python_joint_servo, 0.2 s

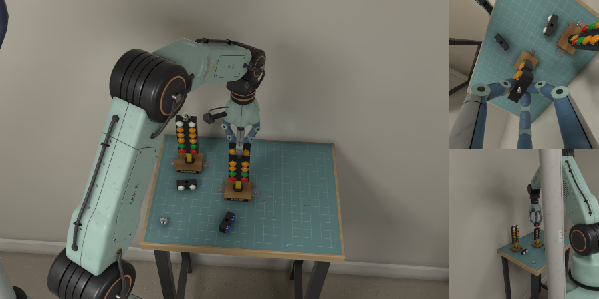R joints 8 25 91 -1 62 -27, 488 -77 194, -9 -2 -100, 94 34 -10, 16, tips 0 -24 147, 10 8 144, -8 8 144. Torso joints 280. Base. Camera -310 -398 1149, 60 27 -75, 42 -91 0
arm.servo_j([0.137, 0.428, 1.588, -0.021, 1.086, -0.473])
arm.gripper.move(0.016)
arm.move_thumb(0.000, -0.024, 0.147)
arm.move_index(0.010, 0.008, 0.144)
arm.move_middle(-0.008, 0.008, 0.144)
torso.move(0.280)
base.move(0.000, 0.000, 0.000)

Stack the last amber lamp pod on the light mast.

arm.servo_j([0.136, 0.451, 1.610, -0.022, 1.039, -0.471])
arm.gripper.move(0.001)
arm.move_thumb(0.000, -0.015, 0.143)
arm.move_index(0.006, 0.003, 0.141)
arm.move_middle(-0.004, 0.002, 0.141)
